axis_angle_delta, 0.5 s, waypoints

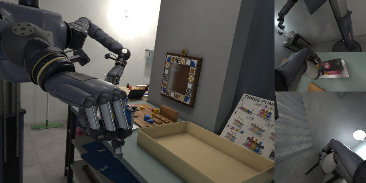R 688 -333 295, 43 1 -90, 90 -1 43, 0, tips 21 44 80, 18 47 124, 6 44 75, -10 40 66, -22 39 60. L 167 436 176, 0 -1 -100, -14 99 -1, 9, tips 15 -29 124, 16 -63 125, 6 -44 75, -10 -40 66, -22 -39 60. Base. Camera 839 -593 456, -43 88 -22, 88 46 12

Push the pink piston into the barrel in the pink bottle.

right position: 0.0 0.1 0.0; thumb: 0.0 0.0 0.0; index: 0.0 0.1 0.1; middle: 0.0 0.0 0.0; ring: 0.0 0.0 0.0; little: 0.0 -0.1 0.0
left position: 0.2 0.3 0.9; rotation: 0.89 0.45 -0.08 0.3; gripper: 1.4; thumb: 0.0 0.2 0.0; index: -0.1 -0.7 0.1; middle: 0.0 0.0 -0.1; ring: 0.0 0.0 0.0; little: 0.1 0.0 -0.1
base: 0.0 0.0 0.0
